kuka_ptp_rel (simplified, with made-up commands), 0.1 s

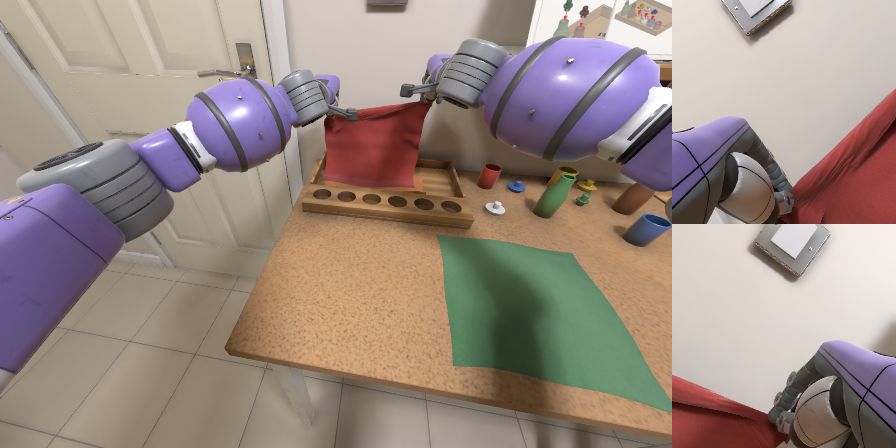R joints 132 25 -88 68 -154 48 -110, 825 -111 210, 64 -1 -77, 77 -2 64, 0, tips 14 51 120, 23 52 124, 4 56 126, -12 49 122. L joints 120 23 -74 66 18 -45 62, 832 105 169, 64 -2 -77, -77 2 -64, 0, tips 14 -46 122, 17 -57 125, 4 -55 124, -12 -51 122. Torso joints 253. Base. Head 8 42. Camera 214 12 361, 74 10 -67, 14 -99 0

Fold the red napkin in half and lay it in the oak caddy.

R: PTP_REL {A1 -0.12, A2 -0.25, A3 -0.02, A4 -0.44, A5 -0.09, A6 -0.22, A7 0.01}
L: PTP_REL {A1 -0.06, A2 -0.21, A3 -0.01, A4 -0.47, A5 -0.07, A6 0.29, A7 -0.02}
